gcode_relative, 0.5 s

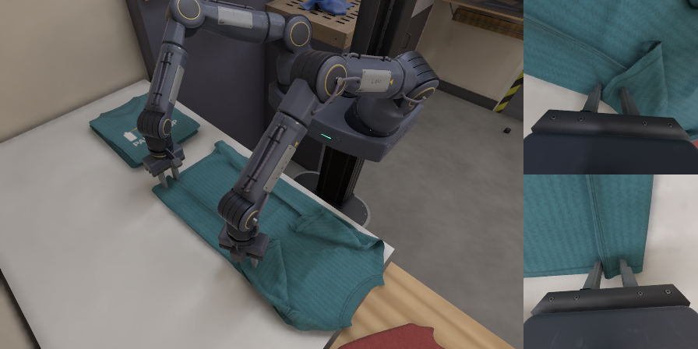R 590 -234 16, 4 0 -100, 100 -1 4, 32. L 617 136 18, -1 3 -100, -40 92 4, 35. Base. Camera 850 405 756, -48 -45 -75, -68 73 0

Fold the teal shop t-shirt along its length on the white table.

T1 G91 G1 X4.1 Y0.1 Z-0.3 A0.0 B0.0 C0.0 S24.5
T2 G91 G1 X-1.6 Y5.2 Z-0.2 A-0.1 B0.1 C-0.2 S26.2
